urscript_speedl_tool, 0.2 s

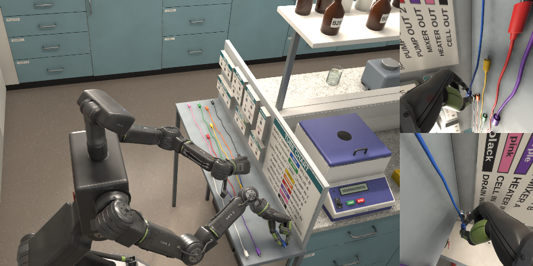R 408 1331 933, 23 60 -76, 96 -1 29, 2, tips 15 35 124, 16 58 125, 6 45 63, -10 43 56, -22 42 51. L 260 1323 1311, -5 61 79, -100 1 -7, 1, tips 15 -35 124, 16 -59 126, 6 -44 67, -10 -40 59, -22 -40 53. Base. Camera 1373, 5 66 75, 100 -7 0

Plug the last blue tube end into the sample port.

speedl(in_tool([0.000, 0.000, 0.000, 0.00, 0.00, 0.00]), a=5) # right
rq_move(255) # right
set_thumb([0.000, 0.000, 0.000]) # right
set_index([0.000, 0.000, 0.000]) # right
set_middle([0.000, 0.000, 0.000]) # right
set_ring([0.000, 0.000, 0.000]) # right
set_little([0.000, 0.000, 0.000]) # right
speedl(in_tool([-0.003, 0.012, -0.009, 0.04, -0.02, 0.07]), a=5) # left
rq_move(255) # left
set_thumb([0.000, 0.000, 0.000]) # left
set_index([0.000, 0.006, 0.000]) # left
set_middle([0.000, 0.000, -0.007]) # left
set_ring([0.000, 0.000, 0.000]) # left
set_little([-0.001, -0.002, -0.006]) # left
set_base([0.000, 0.000, 0.00])
